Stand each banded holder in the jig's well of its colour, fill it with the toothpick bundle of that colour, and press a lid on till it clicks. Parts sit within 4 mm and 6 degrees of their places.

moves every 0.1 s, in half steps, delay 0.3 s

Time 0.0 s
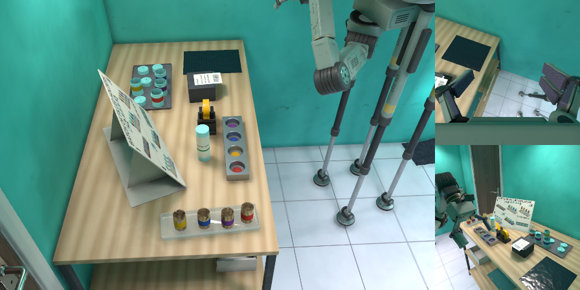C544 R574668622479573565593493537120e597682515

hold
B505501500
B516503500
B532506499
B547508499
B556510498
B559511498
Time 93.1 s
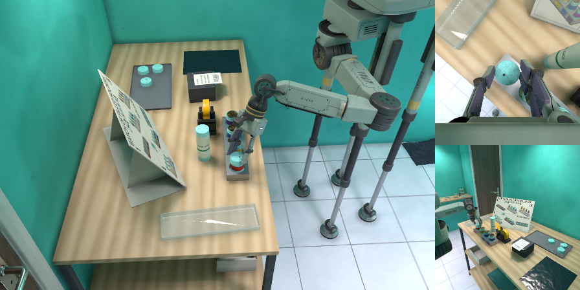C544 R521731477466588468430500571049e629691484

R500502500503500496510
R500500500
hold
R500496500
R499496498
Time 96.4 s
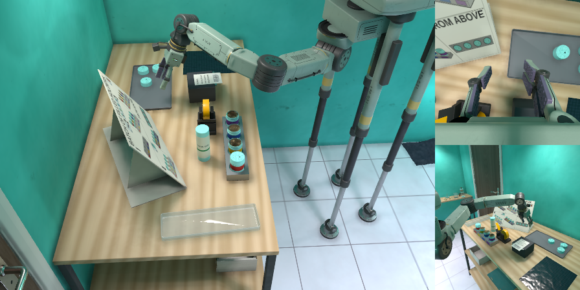C544 R448717566456590492482500598062e545675511

R441522601501518502500
R441524598501518502500
R446528589501518502500
R452532579501516502500
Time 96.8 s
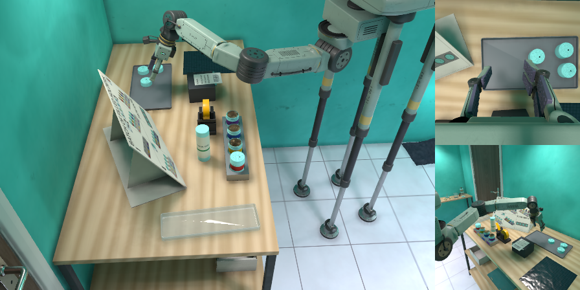C544 R436722587456590498495500600062e532678527

R466542557499512503500
R478546533
R491544513
R496536504
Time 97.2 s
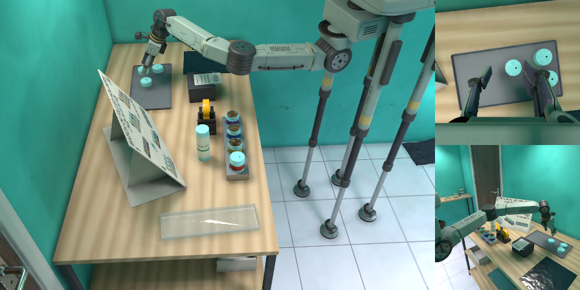C544 R425728604456590503507500600062e524682546

R498522501
hold
R500500500
hold
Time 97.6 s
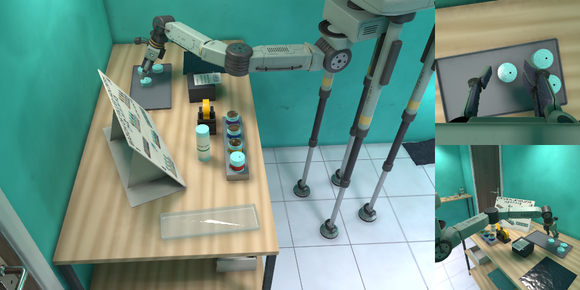C544 R423736607455589503508501600062e522686550

hold
hold
R500508500
R502518499
R502530499
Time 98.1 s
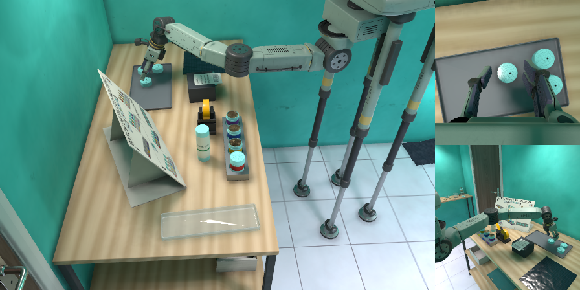C544 R423737607455589503508500600062e522687550

R499534498
R499532498
R500524500500500500477
hold
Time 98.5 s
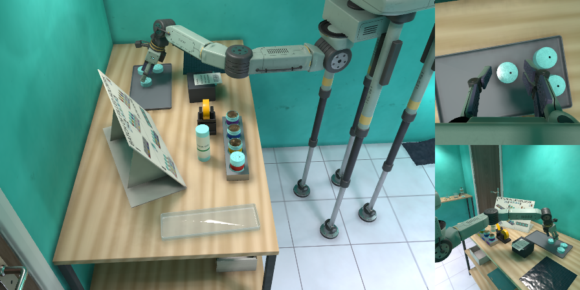C544 R423740607455589503508500600062e522688549

hold
hold
hold
hold
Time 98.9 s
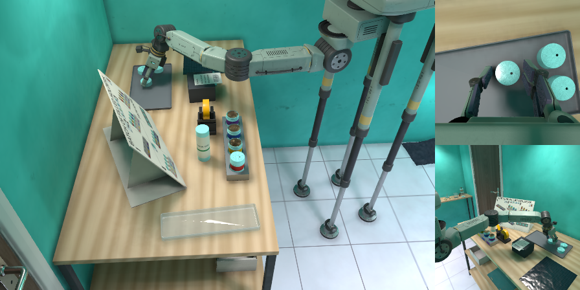C544 R423745607455589503508500600056e522691549

hold
R500486500
R501470497
R508442489
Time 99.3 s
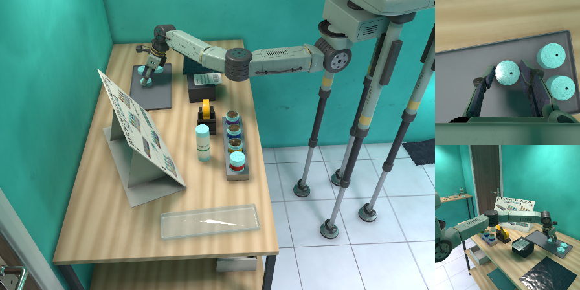C544 R423745607455589503508500600049e522691549

R517424476e510470471
R533420455502498499500
R547432437501494497500
R557444421499492498500
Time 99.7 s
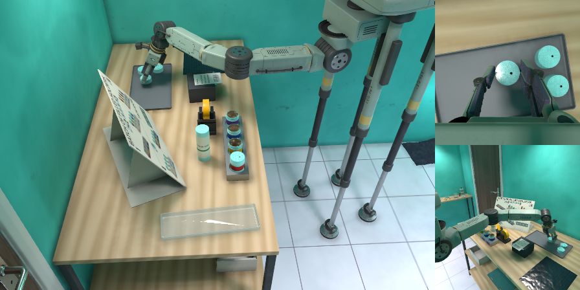C544 R424739606455589503508500600048e522688548

R562456418499492498500
R564462413499492498500
R565462410501494497500
R564464413501494497500
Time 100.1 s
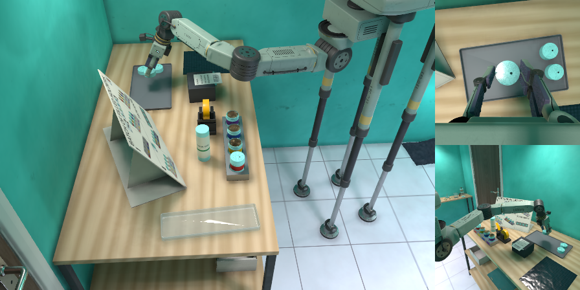C544 R431726597455589503506500600048e528681535

R564464413499494498500
R566464412499492498500
R564468413501492497500
R566470412501492497500
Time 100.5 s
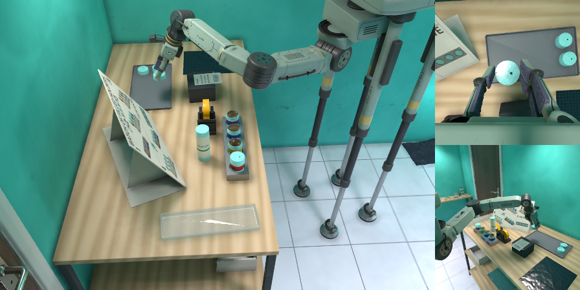C544 R446716578455589500500500600048e539677517

R566470412499494498500
R567470409499494498500
R565474410501492497500e579506448
R565478410501492497500e580506454
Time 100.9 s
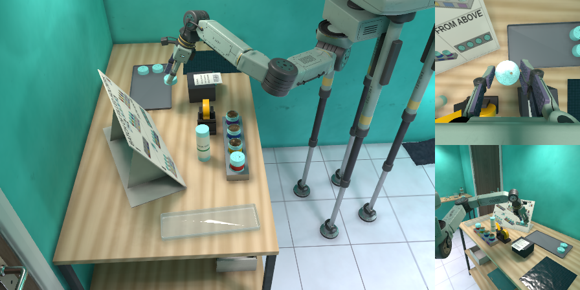C544 R460709560455589498495500600048e554673503

R567478409500492500500e585508456
R567478409500494500500
R567480411499494498500
R567484409501492497500
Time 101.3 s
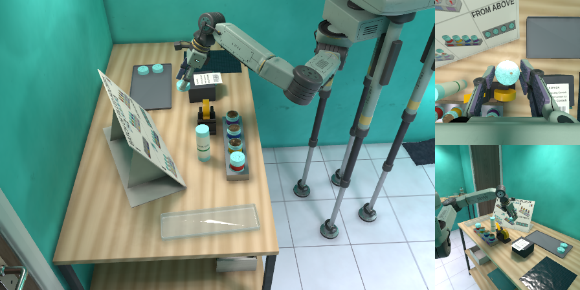C544 R472704544455589496491500600048e571673493

R567484406499492498500
R567484409500494500500
R568486408500494500500
R564492413502492499500
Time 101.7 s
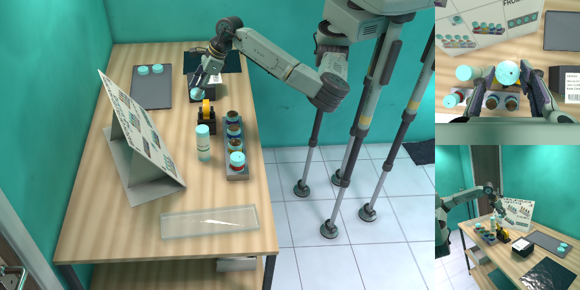C544 R488699524455589493486500599048e590675486

R561502416499492498500
R548518434499494498500
R532534457
R520548472
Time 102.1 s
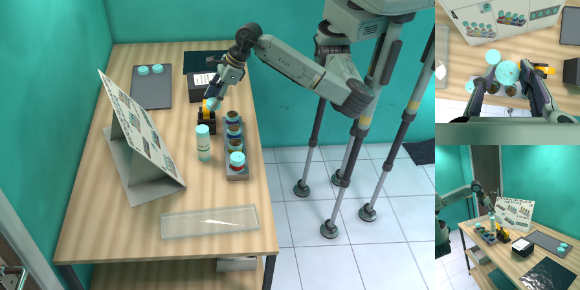C544 R502697506456589492481500598048e607678483

R512552483500498500500
R505556493e514542497
R503556496
R500556500
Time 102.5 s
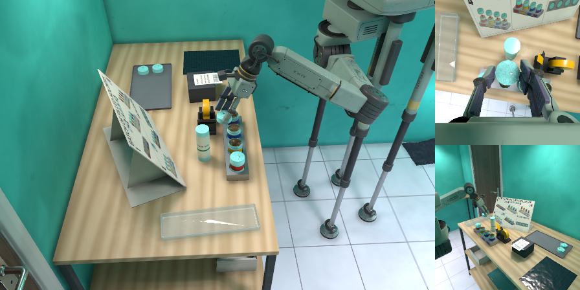C544 R510701496456589490479500598048e617684482

R500552500
R500548500
R500536500
R500520500
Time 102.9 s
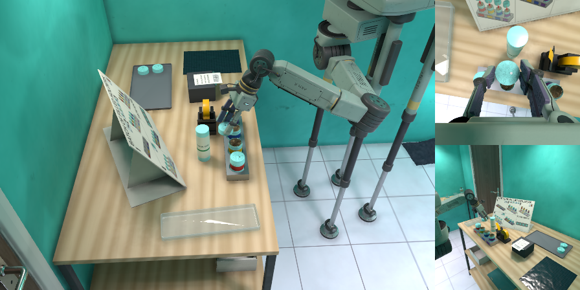C544 R511714494456589490478500598048e620691482

R500506500
hold
hold
hold
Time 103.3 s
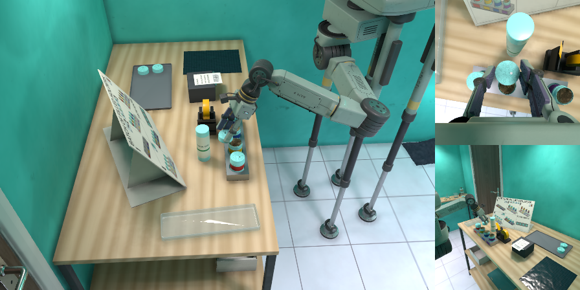C544 R511722494456589490478500598048e621696482

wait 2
R510502502
R522502505
R537504506
R542508508
R532516506
R518522505
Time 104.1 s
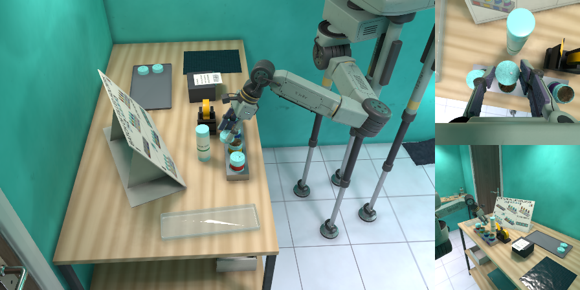C544 R513722495456589490478500598048e623696482

R505524502
R503524501
R500524500
R500524500
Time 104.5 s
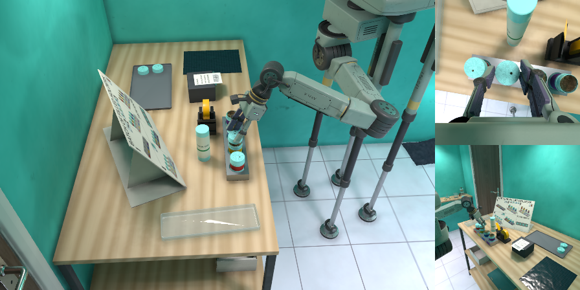C544 R519725496456589490478500597048e630699484

R500522500
R500518500
R500520500
R500526500
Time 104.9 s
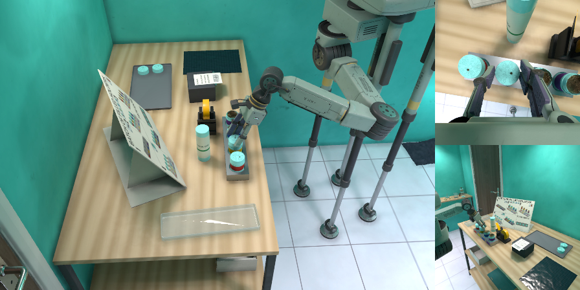C544 R519730496456589490478500598048e631701484

hold
R500524500
hold
hold
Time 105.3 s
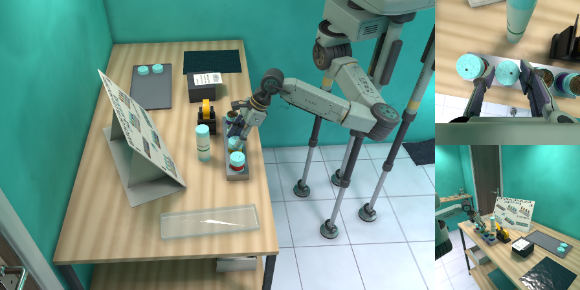C544 R519731496455589490478500597048e631703484

R500512500
R500502500502500495510
R498500501
hold
R500498500
